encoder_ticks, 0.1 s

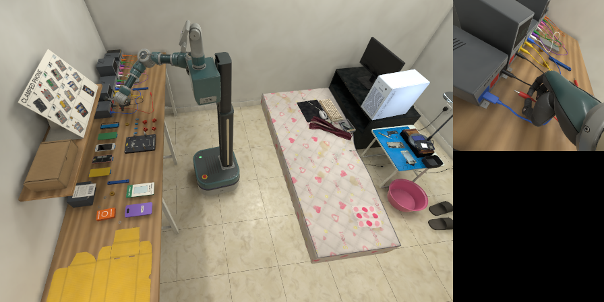R joints 86 31 -118 73 -117 84 -28, 630 -269 25, 21 -2 -98, -10 -99 0, 0, tips 18 37 106, 19 55 108, 7 45 62, -10 43 55, -22 42 51. Torso joints 701. Base. Camera 192 1244 1305, -14 -59 -80, -97 24 -1
3025,2403,708,2880,715,3006,1729,0,18,37,106,19,55,108,7,45,62,-10,43,55,-22,42,51,701,0,0,2048

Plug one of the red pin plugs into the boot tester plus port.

3025,2404,708,2880,714,3005,1732,0,20,56,94,24,36,94,7,45,60,-10,44,55,-22,43,50,701,0,0,2048
